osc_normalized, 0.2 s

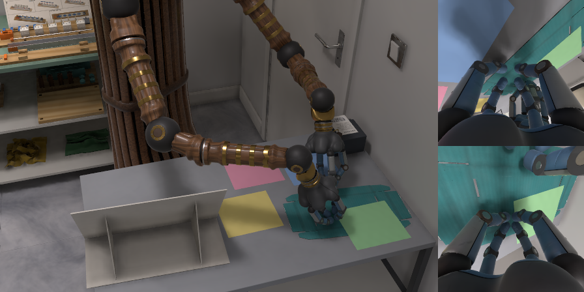R 863 -106 30, 30 36 -88, 94 3 33, 12, tips 0 -16 179, 16 0 179, 0 16 179, -16 0 179. L 774 -1 40, 38 -32 -87, 64 77 0, 29, tips 0 25 179, 25 0 179, 0 -24 179, -24 0 179. Base. Camera 1413 -1260 1296, -52 58 -62, 75 66 -1

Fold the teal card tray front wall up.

[0.000, 0.002, -0.079, 0.000, 0.000, 0.000, 0.87, 0.000, 0.000, 0.000, 0.000, 0.000, 0.000, 0.000, 0.000, 0.000, 0.000, 0.000, 0.000, 0.000, 0.000, 0.000, 0.000, 0.000, 0.000, 0.70, 0.000, 0.000, 0.000, 0.000, 0.000, 0.000, 0.000, 0.000, 0.000, 0.000, 0.000, 0.000, 0.000, 0.000, 0.000]
